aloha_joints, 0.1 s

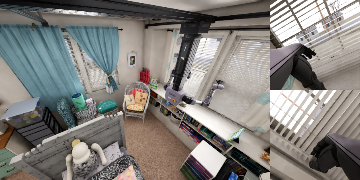R joints 67 24 103 44 -78 91, 642 -300 622, 54 84 0, 84 -54 0, 15, tips 15 32 125, 22 62 126, 5 62 126, -11 40 66, -27 38 60. L joints 136 9 34 5 -108 3, 516 356 826, 42 -15 -89, -90 -12 -41, 96, tips 15 12 123, 26 -105 124, 5 -106 125, -16 -106 122, -40 -102 103. Torso joints 571. Base. Camera -1274 -716 1318, 45 72 -54, 85 -53 0
[2.366, 0.165, 0.591, 0.095, -1.884, 0.056, 1.00, 0.015, 0.012, 0.123, 0.026, -0.105, 0.124, 0.005, -0.106, 0.125, -0.016, -0.106, 0.122, -0.040, -0.102, 0.103, 1.165, 0.426, 1.799, 0.761, -1.353, 1.593, 0.16, 0.015, 0.032, 0.125, 0.022, 0.062, 0.126, 0.005, 0.062, 0.126, -0.011, 0.040, 0.066, -0.027, 0.038, 0.060, 0.571, 0.000, 0.000, 0.000]

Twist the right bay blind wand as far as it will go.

[2.367, 0.165, 0.590, 0.094, -1.884, 0.055, 1.00, 0.015, 0.012, 0.123, 0.026, -0.105, 0.124, 0.005, -0.106, 0.125, -0.016, -0.106, 0.122, -0.040, -0.102, 0.103, 1.163, 0.408, 1.813, 0.715, -1.365, 1.604, 0.00, 0.017, 0.050, 0.118, 0.021, 0.049, 0.121, 0.005, 0.052, 0.120, -0.011, 0.040, 0.064, -0.027, 0.038, 0.058, 0.571, 0.000, 0.000, 0.000]
